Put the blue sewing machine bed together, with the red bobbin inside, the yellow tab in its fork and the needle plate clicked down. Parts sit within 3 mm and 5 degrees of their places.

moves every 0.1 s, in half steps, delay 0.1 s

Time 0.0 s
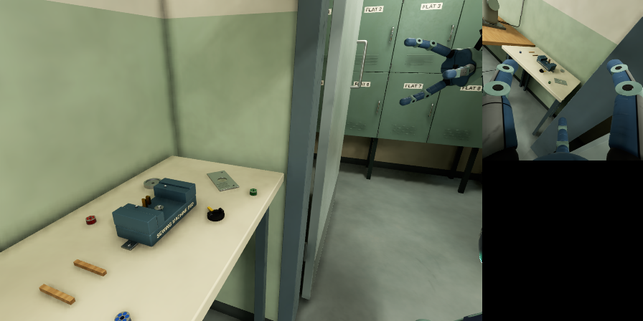C522 R605513417401511487488504599142t500418647i571541647m429541647e643431391

hold
B501502500
B505506500
B510511500
B515516500
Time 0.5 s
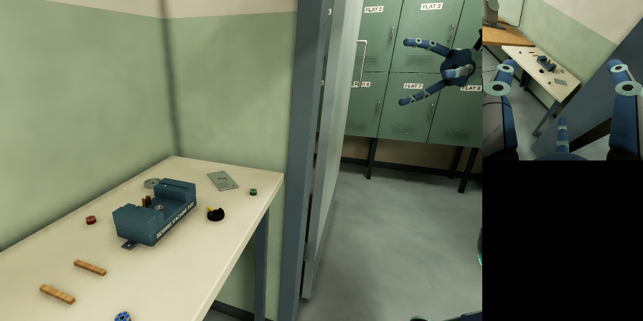C522 R603513416401511487488504599142t500418647i571541647m429541647e641431391

B519522500
B523527500
B525530500
B528532500
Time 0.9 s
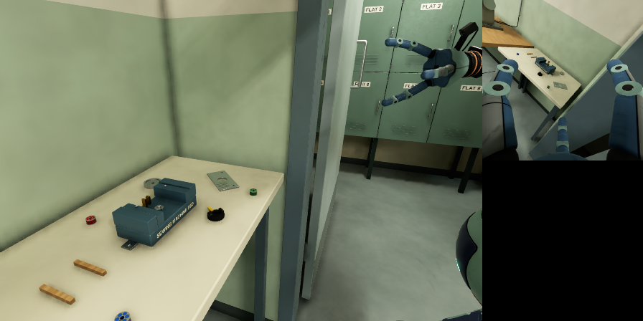C522 R590513414401511487488504599142t500418647i571541647m429541647e630431389

B530534500
B531536500
B532537500
B532536500
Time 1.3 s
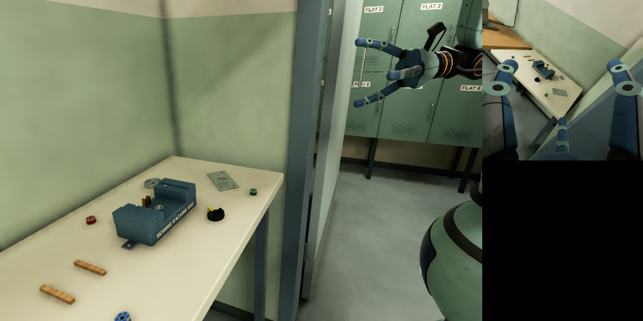C522 R567513410401511487488504599142t500418647i571541647m429541647e605431385

B529534500
B527532500
B524528500
B521524500
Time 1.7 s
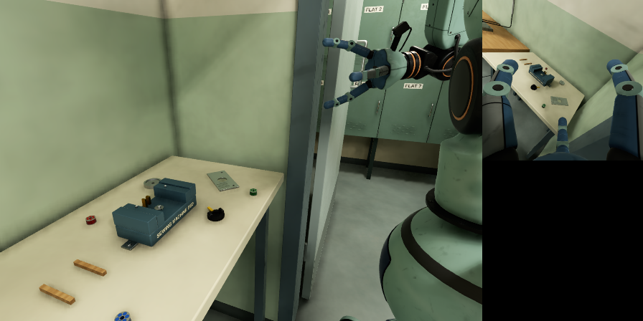C522 R549513407401511487488504599142t500418647i571541647m429541647e587431381

B518520500
B513515500
B508509500
hold
